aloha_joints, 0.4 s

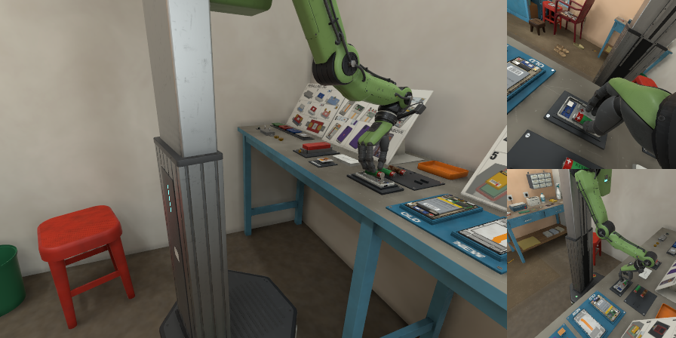R joints 23 3 55 -110 -169, 410 -230 51, 7 -17 -98, -98 17 -10, 19, tips 15 30 125, 23 63 125, 7 64 126, -10 40 66. Torso joints 917. Base. Camera -298 -671 319, 48 80 -35, 86 -52 0
[0.403, 0.058, 0.952, -1.917, -2.949, 0.19, 0.015, 0.030, 0.125, 0.023, 0.063, 0.125, 0.007, 0.064, 0.126, -0.010, 0.040, 0.066, 0.917, 0.000, 0.000, 0.000]

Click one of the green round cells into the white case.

[0.412, 0.058, 0.919, -1.892, -2.950, 0.05, 0.015, 0.037, 0.124, 0.024, 0.057, 0.125, 0.006, 0.057, 0.125, -0.010, 0.041, 0.066, 0.917, 0.000, 0.000, 0.000]
